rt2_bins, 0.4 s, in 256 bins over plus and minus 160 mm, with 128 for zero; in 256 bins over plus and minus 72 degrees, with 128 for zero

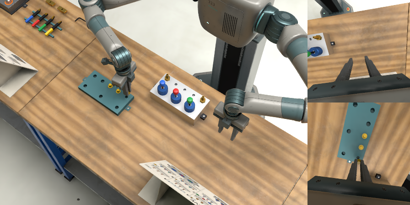R 555 -208 72, 1 0 -100, -99 -15 -1, 12. L 501 290 162, 0 0 -100, 0 100 0, 48. Base. Camera 1227 569 1701, -37 -34 -86, -62 78 -4

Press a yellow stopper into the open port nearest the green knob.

0 90 173 187 129 129 153 254 128 128 128 128 128 128 160 128 128 128
